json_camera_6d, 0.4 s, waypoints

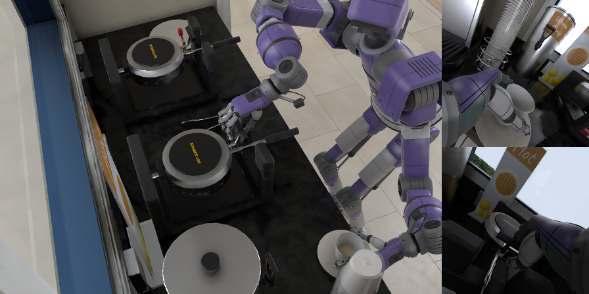R 48 -47 1241, -27 68 68, -90 7 -43, 38, tips 15 20 124, 21 73 126, 4 73 125, -11 81 120. L 341 273 1168, -77 -9 63, 50 -69 52, 93, tips 15 7 124, 21 -100 126, 4 -100 126, -13 -101 122. Camera 1158, -5 -62 -78
{"right": {"position": [0.048, -0.047, 1.241], "rotation": [0.343, 0.727, -0.595, -0.900, 0.072, -0.430], "gripper": 0.038, "thumb": [0.015, 0.020, 0.124], "index": [0.021, 0.073, 0.126], "middle": [0.004, 0.073, 0.125], "ring": [-0.011, 0.081, 0.120]}, "left": {"position": [0.341, 0.273, 1.168], "rotation": [-0.387, -0.719, -0.577, 0.505, -0.689, 0.520], "gripper": 0.093, "thumb": [0.015, 0.007, 0.124], "index": [0.021, -0.100, 0.126], "middle": [0.004, -0.100, 0.126], "ring": [-0.013, -0.101, 0.122]}}

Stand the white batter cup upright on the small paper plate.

{"right": {"position": [0.050, -0.052, 1.235], "rotation": [0.343, 0.727, -0.595, -0.900, 0.073, -0.430], "gripper": 0.038, "thumb": [0.015, 0.020, 0.124], "index": [0.021, 0.073, 0.125], "middle": [0.004, 0.073, 0.126], "ring": [-0.013, 0.075, 0.121]}, "left": {"position": [0.347, 0.272, 1.161], "rotation": [-0.387, -0.719, -0.577, 0.505, -0.689, 0.520], "gripper": 0.092, "thumb": [0.015, 0.007, 0.124], "index": [0.021, -0.100, 0.125], "middle": [0.004, -0.101, 0.126], "ring": [-0.013, -0.101, 0.122]}}
